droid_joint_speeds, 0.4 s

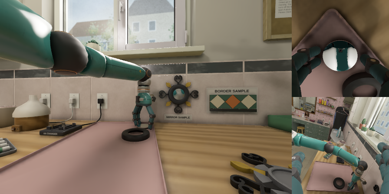R joints 84 62 17 94 130 -85 56, 426 -204 1333, 5 100 -7, 95 -2 32, 126, tips 0 -75 146, 12 74 147, -12 74 147. L joints 111 27 -70 40 -94 92 -95, 664 75 875, 1 1 -100, -66 -75 -1, 71, tips 0 45 146, 12 -43 147, -12 -43 147. Torso joints 402. Base. Head 6 0. Camera 188 10 1002, 99 11 0, 11 -99 0

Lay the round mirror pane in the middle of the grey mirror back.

[0.00, 0.00, 0.00, 0.00, 0.00, 0.00, 0.00, 0.00, 0.000, 0.000, 0.000, 0.000, 0.000, 0.000, 0.000, 0.000, 0.000, -0.01, 0.02, 0.00, 0.05, -0.01, -0.02, 0.05, 0.54, 0.000, -0.018, 0.000, 0.000, 0.018, 0.000, 0.000, 0.016, 0.000, 0.000, 0.000, 0.000, 0.000, 0.00, 0.00]
